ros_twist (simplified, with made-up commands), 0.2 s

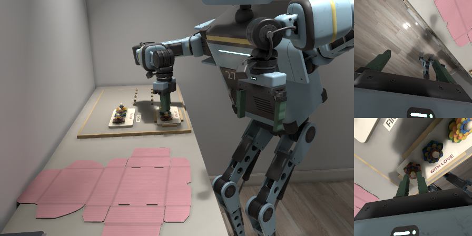R 365 -189 79, -1 0 -100, -87 -49 1, 21. L 450 394 214, 0 0 -100, 0 -100 0, 110. Base. Camera 1040 923 491, -52 -79 -33, -83 56 -2

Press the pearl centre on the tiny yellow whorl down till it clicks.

right_twist: {linear: {x: 0.000, y: 0.000, z: 0.008}, angular: {x: 0.00, y: 0.00, z: 0.00}}
right_gripper: {position: 0.021}
left_twist: {linear: {x: 0.000, y: 0.000, z: 0.000}, angular: {x: 0.00, y: 0.00, z: 0.00}}
left_gripper: {position: 0.110}
cmd_vel: {linear: {x: 0.000, y: 0.000}, angular: {z: 0.00}}
